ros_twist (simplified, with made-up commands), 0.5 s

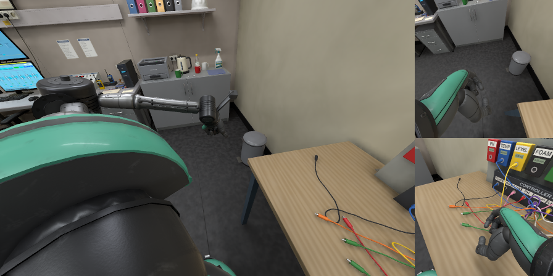R 394 -203 88, -2 52 -86, 100 1 -1, 12, tips 18 28 107, 18 66 108, 7 43 74, -10 40 66, -21 39 60. L 424 417 175, 37 -26 -89, -25 -95 18, 10, tips 18 -29 106, 18 -65 108, 6 -44 74, -10 -41 66, -22 -39 60. Base. Head 52 37. Camera 88 70 559, 45 63 -64, 78 -62 -6

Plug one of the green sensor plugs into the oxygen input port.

right_twist: {linear: {x: 0.000, y: 0.000, z: 0.000}, angular: {x: 0.00, y: 0.00, z: 0.00}}
right_gripper: {position: 0.012}
right_thumb: {thumb_x: 0.000, thumb_y: 0.000, thumb_z: 0.000}
right_index: {index_x: 0.000, index_y: 0.000, index_z: 0.000}
right_middle: {middle_x: 0.000, middle_y: 0.000, middle_z: 0.000}
right_ring: {ring_x: 0.000, ring_y: 0.000, ring_z: 0.000}
right_little: {little_x: 0.000, little_y: 0.000, little_z: 0.000}
left_twist: {linear: {x: 0.000, y: 0.000, z: 0.000}, angular: {x: 0.00, y: 0.00, z: 0.00}}
left_gripper: {position: 0.010}
left_thumb: {thumb_x: 0.000, thumb_y: 0.000, thumb_z: 0.000}
left_index: {index_x: 0.000, index_y: 0.000, index_z: 0.000}
left_middle: {middle_x: 0.000, middle_y: 0.000, middle_z: 0.000}
left_ring: {ring_x: 0.000, ring_y: 0.000, ring_z: 0.000}
left_little: {little_x: 0.000, little_y: 0.000, little_z: 0.000}
cmd_vel: {linear: {x: 0.018, y: 0.081}, angular: {z: 0.274}}
head: {pan: 0.00, tilt: 0.00}
